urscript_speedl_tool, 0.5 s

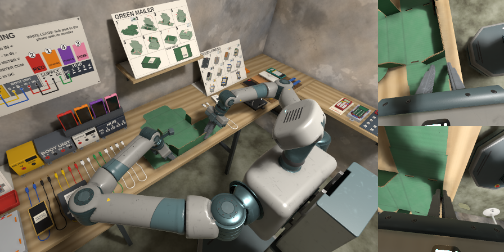R 112 911 817, -38 91 -19, 60 9 -79, 6. L -78 913 682, 29 90 32, 60 9 -79, 35. Base. Camera 951, 2 71 70, 100 -2 0

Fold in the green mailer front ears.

speedl(in_tool([0.000, 0.000, 0.000, 0.00, 0.00, 0.00]), a=5) # right
rq_move(255) # right
speedl(in_tool([0.013, 0.015, 0.004, 0.03, -0.01, -0.07]), a=5) # left
rq_move(175) # left
set_base([0.000, 0.000, 0.000])
